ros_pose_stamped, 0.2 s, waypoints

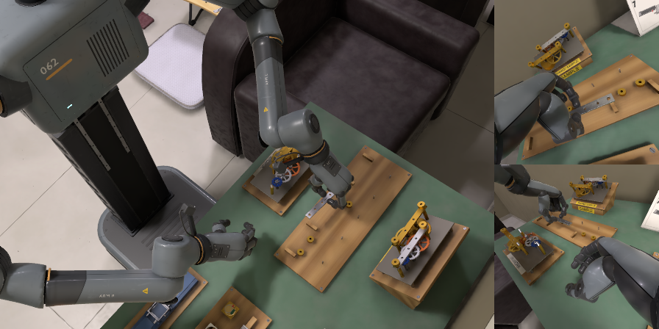R 441 19 63, -39 55 -74, 90 41 -16, 30, tips 17 23 123, 26 70 125, 6 70 125, -15 71 121. L 565 215 62, 0 -8 -100, -99 -13 1, 2, tips 16 -32 108, 25 -56 110, 6 -45 64, -14 -43 57. Base. Camera 793 -230 1158, -35 32 -88, 75 66 -7
right_pose: {position: {x: 0.4409, y: 0.0194, z: 0.0628}, orientation: {x: -0.526, y: -0.769, z: -0.126, w: 0.340}}
right_gripper: {position: 0.0300}
right_thumb: {thumb_x: 0.0171, thumb_y: 0.0235, thumb_z: 0.1235}
right_index: {index_x: 0.0256, index_y: 0.0698, index_z: 0.1247}
right_middle: {middle_x: 0.0056, middle_y: 0.0701, middle_z: 0.1245}
right_ring: {ring_x: -0.0147, ring_y: 0.0706, ring_z: 0.1212}
left_pose: {position: {x: 0.5647, y: 0.2148, z: 0.0621}, orientation: {x: 0.750, y: -0.660, z: 0.028, w: 0.029}}
left_gripper: {position: 0.0017}
left_thumb: {thumb_x: 0.0164, thumb_y: -0.0322, thumb_z: 0.1084}
left_index: {index_x: 0.0247, index_y: -0.0558, index_z: 0.1096}
left_middle: {middle_x: 0.0056, middle_y: -0.0451, middle_z: 0.0639}
left_ring: {ring_x: -0.0136, ring_y: -0.0428, ring_z: 0.0566}
base: {forward: 0.0000, left: 0.0000, turn_left: 0.000}

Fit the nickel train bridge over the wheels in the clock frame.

right_pose: {position: {x: 0.4404, y: 0.0195, z: 0.0629}, orientation: {x: -0.526, y: -0.770, z: -0.126, w: 0.340}}
right_gripper: {position: 0.0302}
right_thumb: {thumb_x: 0.0171, thumb_y: 0.0232, thumb_z: 0.1235}
right_index: {index_x: 0.0255, index_y: 0.0693, index_z: 0.1249}
right_middle: {middle_x: 0.0056, middle_y: 0.0696, middle_z: 0.1246}
right_ring: {ring_x: -0.0150, ring_y: 0.0701, ring_z: 0.1212}
left_pose: {position: {x: 0.5348, y: 0.2145, z: 0.0930}, orientation: {x: 0.759, y: -0.650, z: 0.020, w: 0.022}}
left_gripper: {position: 0.0004}
left_thumb: {thumb_x: 0.0188, thumb_y: -0.0440, thumb_z: 0.1031}
left_index: {index_x: 0.0237, index_y: -0.0449, index_z: 0.1026}
left_middle: {middle_x: 0.0056, middle_y: -0.0451, middle_z: 0.0638}
left_ring: {ring_x: -0.0135, ring_y: -0.0428, ring_z: 0.0565}
